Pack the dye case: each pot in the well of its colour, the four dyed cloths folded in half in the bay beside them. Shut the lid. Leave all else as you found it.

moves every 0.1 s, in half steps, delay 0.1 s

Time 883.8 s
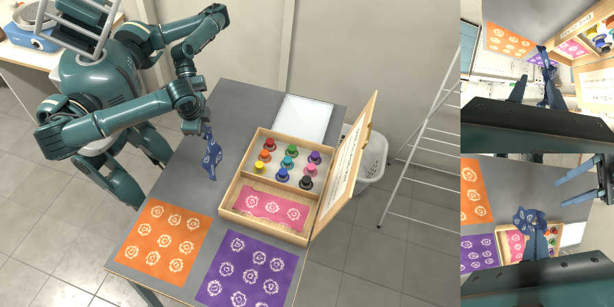C553 R471694426513594532513466593002e394649381 L461707449516561423599486510040e479686561

R501500498503516505500 L502500492498480514500
R500500500503514505500 L500500492496484511500
R500500500501510503500 L500502494500486508500
R500500500499506502500 L501502496500490506500
R498500499499504502500 L501500498499494504500
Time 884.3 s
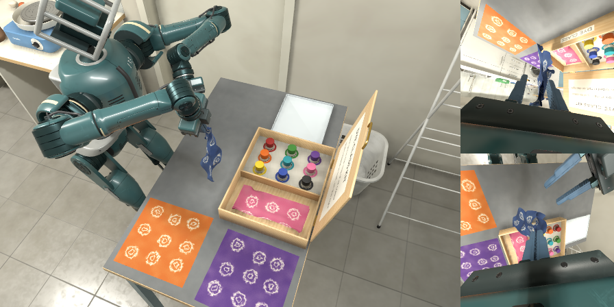C553 R471694425514594533526465590002e394648381 L461707447522562425596497526040e481685556

R500500500502504501500 L501500498499496504500
R500500500
hold
hold
hold
hold
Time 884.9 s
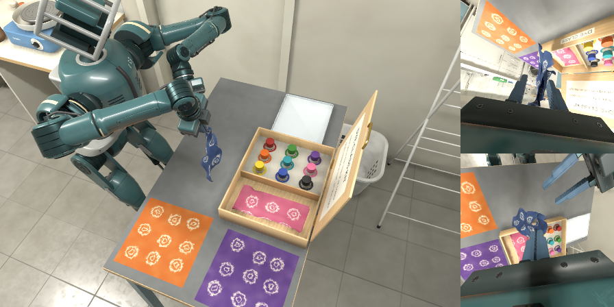C553 R471694426514593533528464589002e393648381 L461707446522562425596500528040e481686555

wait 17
L504500499500502500496e498494506
L509502499498504499500
L515506498498506499500
L524510497496510499500
L533512496496516499500
L537514495494520498500
